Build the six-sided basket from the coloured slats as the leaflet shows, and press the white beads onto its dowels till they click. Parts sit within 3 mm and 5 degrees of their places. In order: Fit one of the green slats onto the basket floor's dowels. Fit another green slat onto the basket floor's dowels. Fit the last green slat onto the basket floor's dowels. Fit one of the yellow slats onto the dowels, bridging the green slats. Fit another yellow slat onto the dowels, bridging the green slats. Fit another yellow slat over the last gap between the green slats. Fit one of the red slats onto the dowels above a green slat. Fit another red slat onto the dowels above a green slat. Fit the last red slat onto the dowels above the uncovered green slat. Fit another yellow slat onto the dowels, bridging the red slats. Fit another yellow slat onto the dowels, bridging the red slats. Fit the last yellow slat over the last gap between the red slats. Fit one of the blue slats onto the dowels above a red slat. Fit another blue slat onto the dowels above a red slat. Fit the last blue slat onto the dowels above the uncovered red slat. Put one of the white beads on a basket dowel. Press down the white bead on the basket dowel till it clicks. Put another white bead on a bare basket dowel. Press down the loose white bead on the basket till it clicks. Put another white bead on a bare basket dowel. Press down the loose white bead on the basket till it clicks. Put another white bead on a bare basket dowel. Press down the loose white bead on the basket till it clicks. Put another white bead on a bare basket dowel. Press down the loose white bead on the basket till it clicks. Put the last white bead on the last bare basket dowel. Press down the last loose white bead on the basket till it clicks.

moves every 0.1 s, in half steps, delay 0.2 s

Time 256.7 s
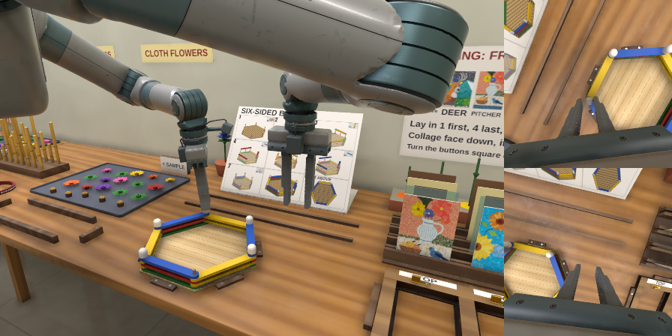C519 R527583421500600500592500462036e540503338 L470596451503600501513500401027e411522512

hold
hold
L498502501
L498510501
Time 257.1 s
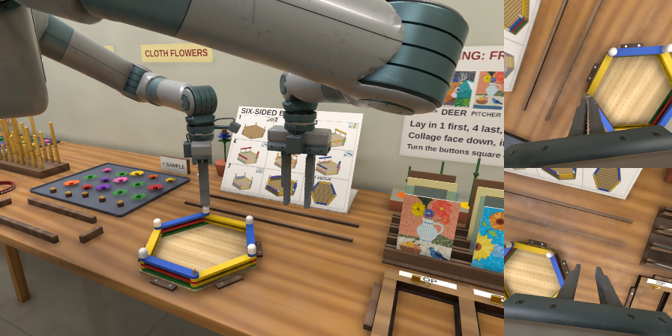C519 R527583421500600500592500462036e540502338 L470595450499600500513500401005e412521512

L498520501
L498528501
L497530499
hold
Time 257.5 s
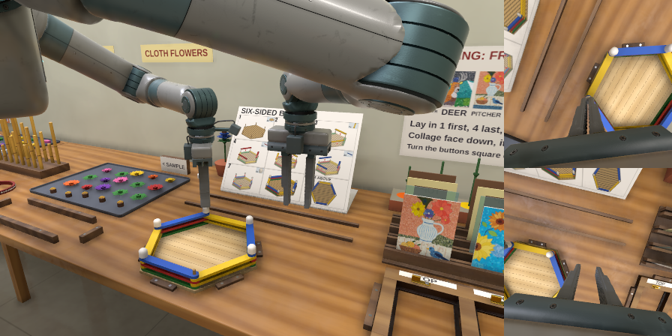C519 R527583421500600500592500462036e540502338 L470597450500600500513500401005e412522511

hold
hold
L496526501
hold
